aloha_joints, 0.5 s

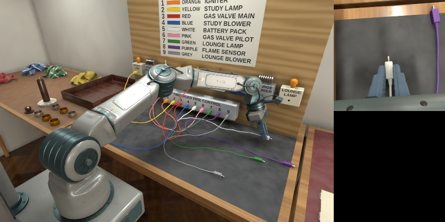R joints -3 75 -69 60 50 62 42, 672 -359 41, 0 -41 -91, -100 -2 1, 12. Torso joints 454. Base. Camera -131 -440 528, 72 52 -46, 57 -82 -3
[-0.056, 1.307, -1.204, 1.053, 0.865, 1.075, 0.733, 0.11, 0.454, 0.000, 0.000, 0.000]

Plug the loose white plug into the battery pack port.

[-0.123, 1.082, -1.118, 1.284, 0.843, 0.927, 0.242, 0.00, 0.454, 0.000, 0.000, 0.000]
